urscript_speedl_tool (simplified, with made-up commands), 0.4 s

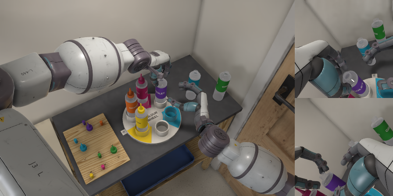R 109 807 607, -78 20 59, 61 0 80, 63, tips 21 17 153, 34 99 154, 9 100 154. L 37 769 658, 4 100 3, -54 5 -84, 33, tips 22 -31 153, 33 -86 154, 9 -84 154. Base. Camera 1757, -1 81 59, 100 1 0

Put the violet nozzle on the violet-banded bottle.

right: speedl(in_tool([0.000, 0.000, 0.000, 0.00, 0.00, 0.00]), a=5)
right: rq_move(121)
right: set_thumb([0.000, 0.000, 0.000])
right: set_index([0.000, 0.000, 0.000])
right: set_middle([0.000, 0.000, 0.000])
left: speedl(in_tool([0.000, -0.001, -0.021, 0.00, 0.00, 0.00]), a=5)
left: rq_move(180)
left: set_thumb([0.000, 0.000, 0.000])
left: set_index([0.000, 0.000, 0.000])
left: set_middle([0.000, -0.003, 0.002])
set_base([0.000, 0.000, 0.000])
